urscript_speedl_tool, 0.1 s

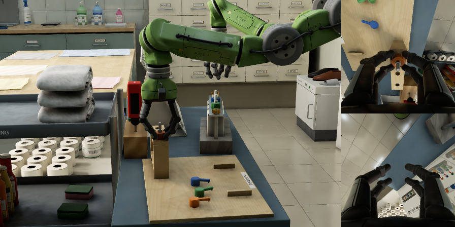R 180 350 1899, 0 100 0, -70 0 -72, 30, tips 19 -23 146, 18 23 147, -18 23 147, -18 -23 147. L -33 388 1271, 0 100 0, -100 0 -10, 14, tips 18 15 147, 18 -15 147, -18 -16 147, -18 16 147. Base. Camera 519, 0 26 97, 100 1 0

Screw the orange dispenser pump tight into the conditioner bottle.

speedl(in_tool([0.000, 0.000, 0.000, 0.00, 0.00, 0.00]), a=5) # right
rq_move(194) # right
set_thumb([0.000, 0.000, 0.000]) # right
set_index([0.000, 0.000, 0.000]) # right
set_middle([0.000, 0.000, 0.000]) # right
set_ring([0.000, 0.000, 0.000]) # right
speedl(in_tool([0.000, 0.000, 0.000, 0.00, 0.00, 0.00]), a=5) # left
rq_move(244) # left
set_thumb([0.000, -0.019, 0.000]) # left
set_index([0.000, 0.016, 0.000]) # left
set_middle([0.000, 0.016, 0.000]) # left
set_ring([0.000, -0.016, 0.000]) # left
set_base([0.000, 0.000, 0.00])
